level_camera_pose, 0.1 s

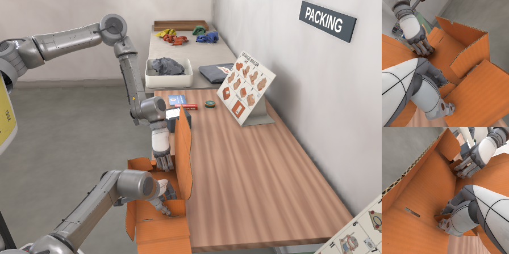R -67 732 704, 40 91 -5, 5 3 100, 0, tips 17 43 134, 24 55 135, 6 55 133, -11 55 130. L -97 721 930, 21 97 11, -11 -9 99, 28, tips 14 -21 133, 24 -61 132, 6 -69 133, -11 -69 131. Base. Camera 756, 0 51 86, 100 -1 0
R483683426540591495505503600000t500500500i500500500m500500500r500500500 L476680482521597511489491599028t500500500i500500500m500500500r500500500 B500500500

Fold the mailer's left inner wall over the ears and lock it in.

R482690425537593494505504600000t506543476i494476487m499491496r500497499 L476684482520598507490495599011t503468492i499503500m500501500r500501500
